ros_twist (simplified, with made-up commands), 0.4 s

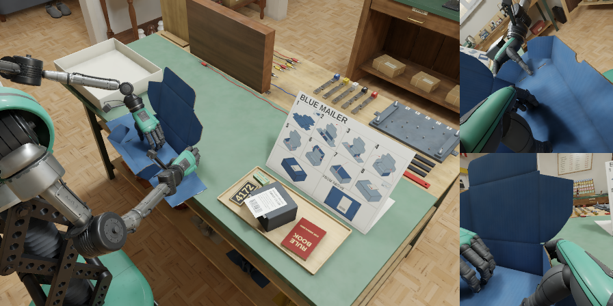R 486 -91 848, 22 72 -66, 97 -7 24, 96, tips 17 -11 123, 21 107 123, 4 105 126, -13 106 121, -27 102 103. L 452 64 837, 0 -1 -100, -2 100 -1, 70, tips 15 -5 124, 21 -88 126, 4 -90 125, -12 -93 121, -27 -94 107. Base. Camera -26 -940 1847, 47 53 -71, 74 -67 0

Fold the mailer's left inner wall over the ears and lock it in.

right_twist: {linear: {x: 0.015, y: 0.002, z: -0.026}, angular: {x: 0.00, y: 0.00, z: 0.00}}
right_gripper: {position: 0.096}
right_thumb: {thumb_x: -0.004, thumb_y: 0.000, thumb_z: -0.001}
right_index: {index_x: -0.001, index_y: -0.018, index_z: 0.005}
right_middle: {middle_x: 0.000, middle_y: 0.000, middle_z: 0.000}
right_ring: {ring_x: 0.000, ring_y: 0.000, ring_z: 0.000}
right_little: {little_x: 0.000, little_y: 0.000, little_z: 0.000}
left_twist: {linear: {x: 0.015, y: 0.001, z: 0.001}, angular: {x: 0.00, y: 0.00, z: 0.00}}
left_gripper: {position: 0.072}
left_thumb: {thumb_x: 0.000, thumb_y: 0.014, thumb_z: -0.001}
left_index: {index_x: 0.000, index_y: -0.006, index_z: 0.000}
left_middle: {middle_x: 0.000, middle_y: -0.003, middle_z: 0.000}
left_ring: {ring_x: 0.000, ring_y: 0.000, ring_z: 0.000}
left_little: {little_x: 0.000, little_y: 0.000, little_z: 0.000}
cmd_vel: {linear: {x: 0.000, y: 0.000}, angular: {z: 0.000}}
